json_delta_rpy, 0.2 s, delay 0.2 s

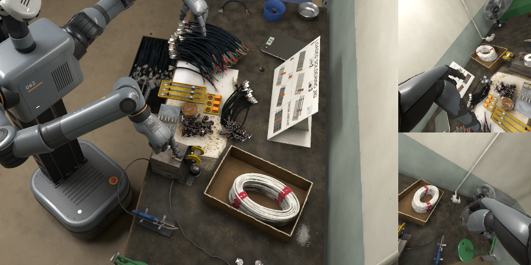R 604 49 1216, 0 0 -100, 100 0 0, 0, tips 35 77 95, 29 106 123, 6 40 64, -13 37 60. L 327 530 1205, 0 2 -100, -100 -5 0, 71, tips 17 13 122, 29 -105 123, 6 -44 75, -13 -40 67. Base. Camera 1079 -409 2322, -32 44 -84, 76 64 4

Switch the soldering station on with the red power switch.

{"left": {"position": {"x": -12.1, "y": 26.6, "z": -53.2}, "rotation": {"roll": 2.3, "pitch": 1.3, "yaw": 4.6}}}
